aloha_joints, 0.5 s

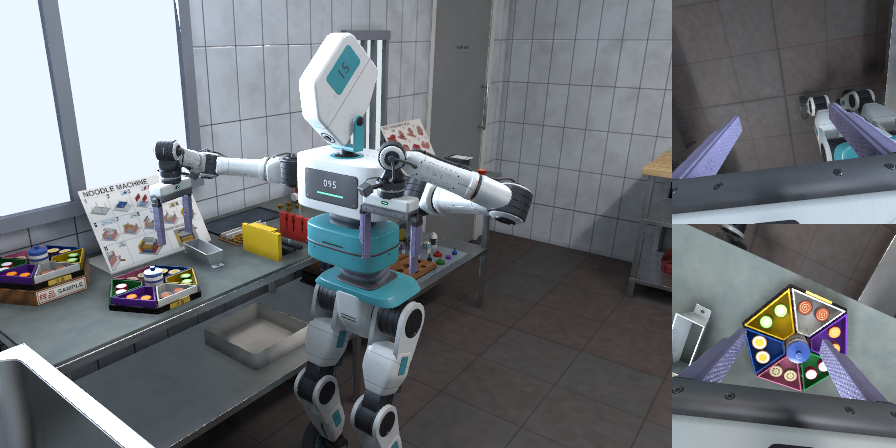R joints 89 66 -68 100 -87 111 -69, 436 -373 1051, 0 -1 -100, 97 24 0, 108. L joints 125 76 -92 127 117 -110 55, 300 320 1105, 0 0 -100, 0 -100 0, 128. Torso joints 373. Base. Camera 1336 1031 1626, -72 -61 -32, -65 76 0
[2.190, 1.330, -1.606, 2.209, 2.045, -1.926, 0.963, 1.00, 1.557, 1.147, -1.194, 1.749, -1.517, 1.932, -1.205, 0.84, 0.373, 0.000, 0.000, 0.000]

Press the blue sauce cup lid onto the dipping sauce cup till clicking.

[2.192, 1.329, -1.606, 2.207, 2.048, -1.927, 0.963, 1.00, 1.558, 1.146, -1.194, 1.742, -1.513, 1.934, -1.209, 1.00, 0.373, 0.000, 0.000, 0.000]
